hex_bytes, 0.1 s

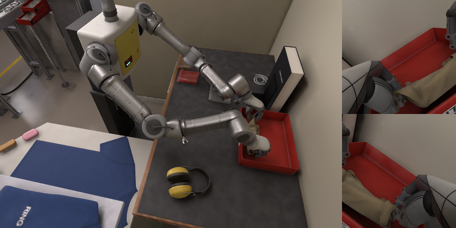R 388 837 444, 8 99 8, 99 -7 -12, 0, tips 19 50 132, 25 64 136, 7 62 135, -11 58 131. L 423 845 631, 3 99 -13, -96 7 26, 0, tips 18 -47 132, 23 -63 136, 6 -60 135, -11 -56 131. Base. Camera 1820, -1 78 62, 100 1 0

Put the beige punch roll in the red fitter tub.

7FF81E812800800800FFF8008008008008008008008008008008008007F97E980A800800800FFF800800800800800800800800800800800800800800800
